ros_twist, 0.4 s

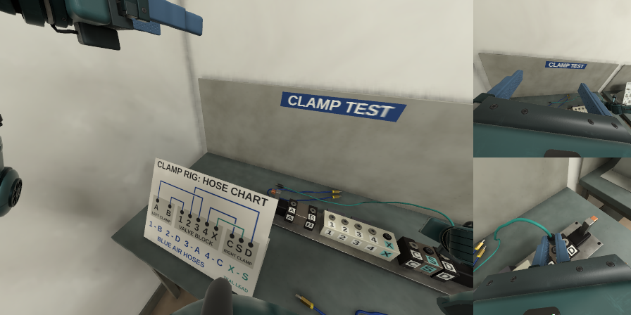R 284 -597 152, 35 -70 -62, -86 -50 8, 13. L 441 66 602, 67 -72 -18, -74 -68 -3, 110. Base. Camera 116 -8 578, 81 -7 -58, -9 -100 0

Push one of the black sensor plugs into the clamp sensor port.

right_twist: {linear: {x: -0.003, y: 0.004, z: -0.038}, angular: {x: 0.05, y: -0.13, z: -0.02}}
right_gripper: {position: 0.000}
left_twist: {linear: {x: 0.000, y: 0.000, z: 0.000}, angular: {x: 0.00, y: 0.00, z: 0.00}}
left_gripper: {position: 0.110}
cmd_vel: {linear: {x: 0.000, y: 0.000}, angular: {z: 0.000}}
